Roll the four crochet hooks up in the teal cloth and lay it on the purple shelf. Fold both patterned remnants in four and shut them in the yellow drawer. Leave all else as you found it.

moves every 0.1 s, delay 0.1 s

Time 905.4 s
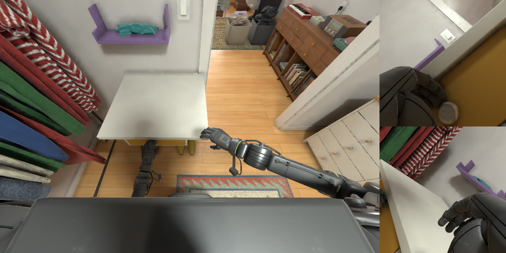C558 R519625315461586532433450555050t512508605i518570606m503571605r490571602l477573592e618593255 L450671328509548587495588452052t512493604i517427605m503428605r490426602l477427592e449627221 E500557

L500500502i501495500r499500501
Lm500494501
Li501496500r500501500
Lm500495501r500501500
Li500498500r500502500
Lm500496501
Li500499500
Lm500496501
Li500499500
Lt500504500i500495500m500492500r501496500l500498500
L500501499t500509500i500488499m501485499r501491500l500494498
L500501496i500487499m501483499
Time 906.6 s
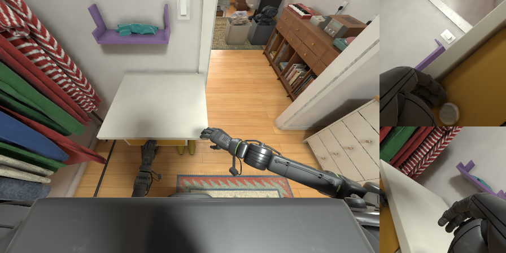C558 R519625315461586532433450555050t512508605i518570606m503571605r490571602l477573592e618593255 L450670328509548587495588452055t512494605i518426606m503427605r489426603l477425592e449627221 E500557

L500501491i500487498m501484499r500493499l500494498
L500500487m500486499
L500500483i499500500r500499500
L500499480i500505501
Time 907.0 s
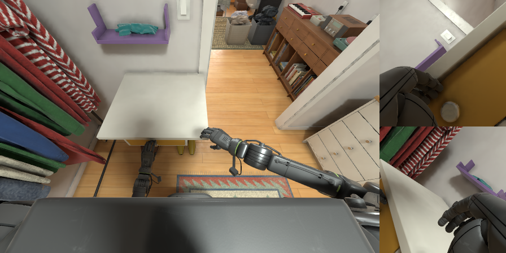C558 R519625314461586532433450555050t512508605i518570606m503571605r490571602l477573592e618593254 L450670324509548587495588452076t512501604i518413604m504412605r490418602l477419589e450626218 E500557

L499498477i500506501m500506500
L497495474499501500500m500509501
L494490469498501500500i500502500m500509500
L492486465498502501500
